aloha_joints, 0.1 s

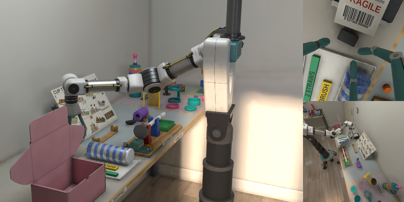R joints 57 8 -55 56 46 -92 142, 694 -89 71, 0 0 -100, -26 -96 0, 52, tips 0 -62 200, 15 9 200, -16 9 200. Torso joints 480. Base. Camera -260 1599 869, 31 -90 -30, -95 -32 0
[0.990, 0.133, -0.958, 0.972, 0.811, -1.612, 2.475, 0.30, 0.000, -0.062, 0.200, 0.015, 0.009, 0.200, -0.016, 0.009, 0.200, 0.480, 0.000, 0.000, 0.000]

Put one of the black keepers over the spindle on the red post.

[0.993, 0.128, -0.962, 0.952, 0.814, -1.601, 2.458, 0.30, 0.000, -0.063, 0.199, 0.015, 0.008, 0.200, -0.016, 0.009, 0.199, 0.480, 0.000, 0.000, 0.000]
